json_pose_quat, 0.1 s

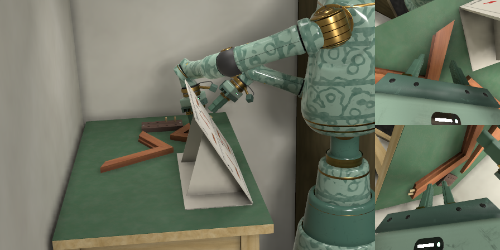R 504 -101 71, 68 30 -66, 9 87 49, 22. L 502 79 58, -21 5 -98, 20 98 0, 63. Base. Camera -102 1975 765, 31 -89 -33, -95 -31 -5
{"right": {"position": [0.504, -0.101, 0.071], "rotation": [0.347, 0.134, 0.902, 0.220], "gripper": 0.022}, "left": {"position": [0.502, 0.079, 0.058], "rotation": [0.110, -0.101, -0.989, -0.012], "gripper": 0.063}, "base": [0.000, 0.000, 0.000]}

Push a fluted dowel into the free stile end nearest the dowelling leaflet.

{"right": {"position": [0.507, -0.101, 0.072], "rotation": [0.315, 0.225, 0.885, 0.260]}}
